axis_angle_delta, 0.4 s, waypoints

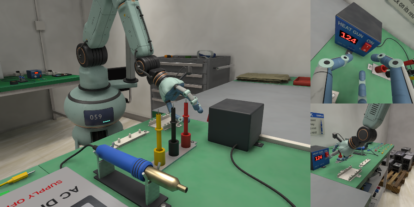R 523 260 76, 74 36 -56, 46 -89 3, 50, tips 0 -34 147, 28 16 146, -28 16 146. Base. Camera 1110 -83 288, -91 33 -26, 35 94 -3

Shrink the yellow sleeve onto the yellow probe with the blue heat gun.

position: 4.5 -14.4 3.5; rotation: -0.72 0.53 -0.45 19.1; gripper: 7.2; thumb: 0.0 -1.1 0.0; index: 1.0 0.6 -0.1; middle: -1.1 0.6 0.0
